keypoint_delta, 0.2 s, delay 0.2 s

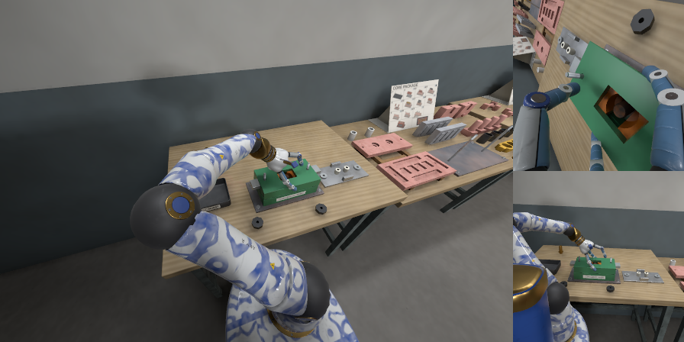R 146 491 485, 67 71 21, -68 70 -21, 115, tips 0 -39 148, 71 34 146, -70 35 147. Base. Head -18 46. Camera 604, 0 72 70, 100 0 0

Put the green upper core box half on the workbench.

R495464499490510497512488505t500501500i462484505m535485505 B500500499
